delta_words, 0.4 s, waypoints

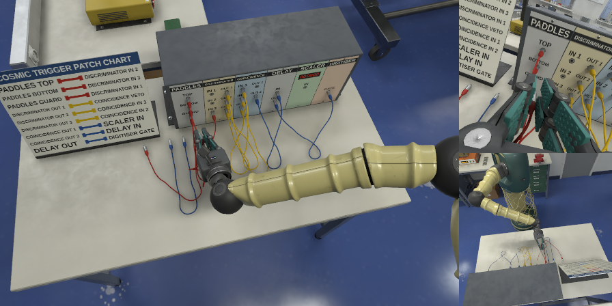R -62 821 444, -32 34 88, 94 0 34, 11. Camera 989, 2 90 44, 100 -2 0

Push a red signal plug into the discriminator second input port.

R right 44 down 21 away 65 cw 7 close 11
